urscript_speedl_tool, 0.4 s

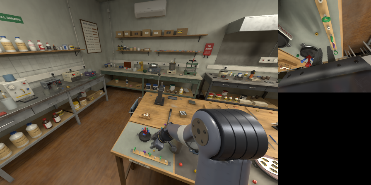R 91 621 405, -41 89 19, -38 3 -93, 18. Base. Camera 709, 0 46 89, 100 0 0

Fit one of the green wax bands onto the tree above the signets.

speedl(in_tool([0.040, 0.079, 0.034, 0.12, -0.12, 0.33]), a=5)
rq_move(215)
set_base([0.000, 0.000, 0.000])
